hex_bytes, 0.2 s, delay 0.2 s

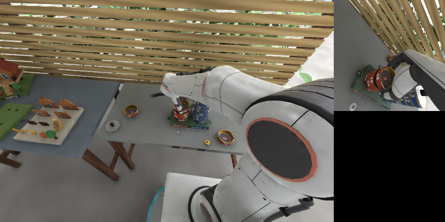R 90 585 530, 27 96 -3, 12 0 99, 83, tips 23 13 177, 34 117 178, 9 118 178, -15 61 79, -31 59 72. Base. Camera 736, 0 77 63, 100 0 0

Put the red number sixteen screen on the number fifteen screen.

81D80C85F8008008007FE800800800800800800800800800800800800800800800800800800
